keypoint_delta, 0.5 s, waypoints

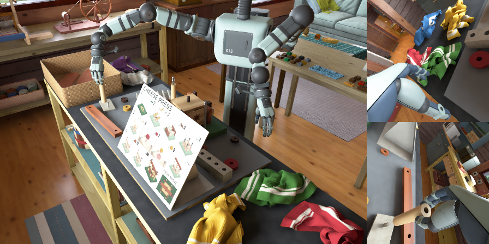R -401 633 1325, 0 100 -1, -5 -1 -100, 18, tips 12 23 104, 20 53 106, 6 53 105, -8 34 51. L 299 661 964, 0 100 1, -22 -1 98, 77, tips 12 5 105, 20 -84 105, 5 -84 105, -8 -34 56. Base. Camera 1633, 0 55 84, 100 0 0

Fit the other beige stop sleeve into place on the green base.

R582453465496500485505501515t502512497i499491497m500497499r500501497 L500500500501500495499500504t500500499i500500500m500500500r500501499
